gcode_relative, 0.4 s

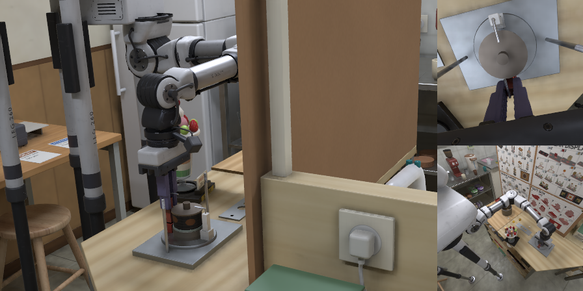R 494 -434 81, 0 0 -100, -12 -99 0, 11. Base. Camera 1065 -1463 551, -39 87 -29, 92 39 -6

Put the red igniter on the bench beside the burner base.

G91 G1 X-20.7 Y2.2 Z45.4 A0.0 B0.0 C0.0 S0.0
